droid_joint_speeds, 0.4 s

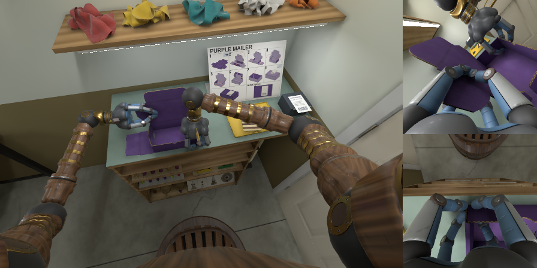R joints 35 53 -92 107 60 -101 22, 544 -38 878, -10 0 -99, 65 75 -7, 25, tips 0 -20 172, 20 -2 172, 1 25 174, -20 -2 172. L joints 64 35 -74 81 118 -79 -1, 663 146 983, 5 -100 -8, -100 -4 -6, 0, tips 0 6 177, 12 4 180, 8 -11 178, -4 -10 173. Torso joints 413. Base. Head -7 57. Camera 104 -8 1644, 53 -7 -84, -13 -99 0

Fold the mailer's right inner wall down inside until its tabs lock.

[0.00, 0.00, 0.00, 0.00, 0.00, 0.00, 0.00, 0.82, 0.000, -0.011, 0.001, 0.017, -0.003, 0.004, 0.001, 0.022, 0.008, -0.016, -0.003, 0.004, 0.00, 0.00, 0.00, 0.00, 0.00, 0.00, 0.00, 1.00, 0.000, 0.000, 0.000, 0.000, 0.000, 0.000, 0.000, 0.000, 0.000, 0.000, 0.000, 0.000, 0.000, 0.000, 0.000, 0.000, 0.00, 0.00]
